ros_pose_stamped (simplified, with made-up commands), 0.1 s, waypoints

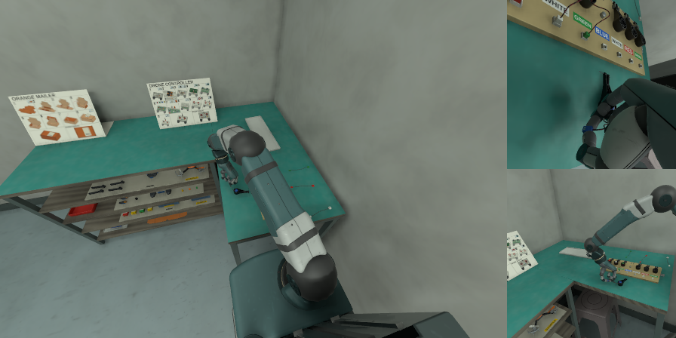R 565 154 22, -3 35 -94, -70 -67 -23, 0, tips 17 36 106, 20 54 108, 6 44 63. Base. Head -14 49. Camera 16 154 746, 64 -16 -75, -25 -97 0
pose: {position: {x: 0.5647, y: 0.1543, z: 0.0218}, orientation: {x: -0.912, y: 0.372, z: 0.080, w: 0.157}}
gripper: {position: 0.0000}
thumb: {thumb_x: 0.0174, thumb_y: 0.0363, thumb_z: 0.1056}
index: {index_x: 0.0195, index_y: 0.0538, index_z: 0.1077}
middle: {middle_x: 0.0064, middle_y: 0.0445, middle_z: 0.0630}
base: {forward: 0.0000, left: 0.0000, turn_left: 0.000}
head: {pan: -0.251, tilt: 0.855}

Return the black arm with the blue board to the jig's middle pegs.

pose: {position: {x: 0.5624, y: 0.1592, z: 0.0249}, orientation: {x: -0.929, y: 0.299, z: 0.081, w: 0.201}}
thumb: {thumb_x: 0.0184, thumb_y: 0.0406, thumb_z: 0.1033}
index: {index_x: 0.0202, index_y: 0.0488, index_z: 0.1051}
middle: {middle_x: 0.0065, middle_y: 0.0445, middle_z: 0.0628}
head: {pan: -0.258, tilt: 0.856}
